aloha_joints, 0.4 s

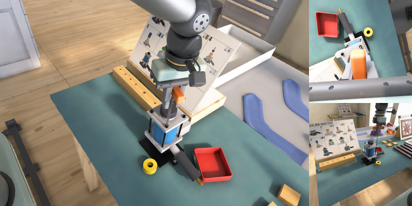R joints 7 17 -4 106 2 57 97, 502 -87 1092, 0 0 -100, -94 33 0, 19. Torso joints 575. Camera 200 -342 1474, 49 51 -71, 78 -62 9
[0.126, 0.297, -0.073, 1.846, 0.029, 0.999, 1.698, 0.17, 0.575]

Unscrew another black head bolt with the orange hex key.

[0.249, 0.295, 0.070, 1.851, -0.019, 1.000, 0.786, 0.00, 0.575]
